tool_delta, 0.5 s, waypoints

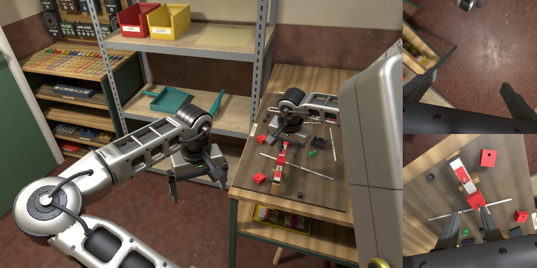R 239 602 665, 11 98 17, -81 -1 58, 35. L -33 536 462, 0 100 0, -96 0 -28, 110. Base. Camera 1547, -3 61 79, 100 5 0

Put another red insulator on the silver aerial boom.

R450483523500543587500 L500499500501500501500 B500500500
